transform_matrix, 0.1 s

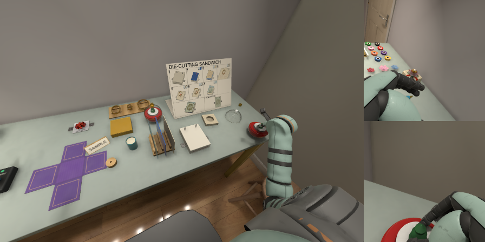R 353 -624 70, 53 -10 -84, -14 -99 2, 9, tips 15 23 104, 14 52 105, 5 38 53. L 374 287 452, 76 -47 -44, -43 -88 20, 81, tips 13 10 103, 18 -89 104, 3 -89 105. Base. Head -24 38. Camera 158 -36 527, 60 -32 -73, -41 -91 7
right matrix: 0.834 -0.143 0.532 0.353 -0.107 -0.989 -0.097 -0.624 0.541 0.024 -0.841 0.070; gripper: 0.009; thumb: 0.015 0.023 0.104; index: 0.014 0.052 0.105; middle: 0.005 0.038 0.053
left matrix: 0.482 -0.429 0.764 0.374 -0.034 -0.881 -0.473 0.287 0.875 0.202 -0.439 0.452; gripper: 0.081; thumb: 0.013 0.010 0.103; index: 0.018 -0.089 0.104; middle: 0.003 -0.089 0.105
base: 0.000 0.000 0.000
head: -0.427 0.669

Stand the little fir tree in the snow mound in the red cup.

right matrix: 0.835 -0.142 0.532 0.353 -0.107 -0.990 -0.097 -0.624 0.540 0.024 -0.841 0.078; gripper: 0.011; thumb: 0.015 0.021 0.104; index: 0.014 0.054 0.105
left matrix: 0.482 -0.429 0.764 0.374 -0.034 -0.881 -0.473 0.287 0.876 0.202 -0.439 0.452
